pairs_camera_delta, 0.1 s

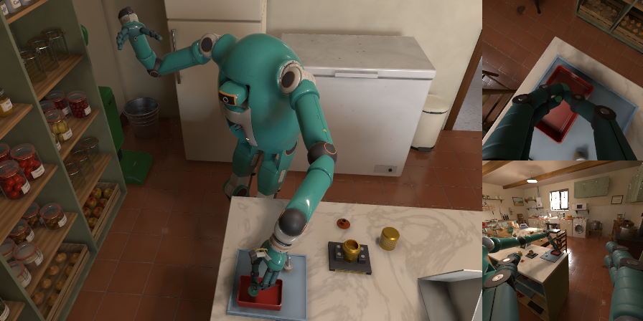R -373 -439 1397, 39 63 -67, -92 25 -30, 126, tips 0 -75 146, 12 74 147, -12 74 147. L 43 350 1098, -39 81 44, -40 -58 71, 0, tips 0 9 146, 12 -7 147, -12 -9 147. Base. Camera 1047, -2 -78 -63

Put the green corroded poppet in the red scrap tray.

R: position x=+0 y=+0 z=+0 | L: position x=+0 y=+4 z=+3 grip=-1 thumb thumb_x=+0 thumb_y=-5 thumb_z=-2 index index_x=+0 index_y=+3 index_z=-1 middle middle_x=+0 middle_y=+7 middle_z=-3 | base forward=+0 left=+0 turn_left=+0.0
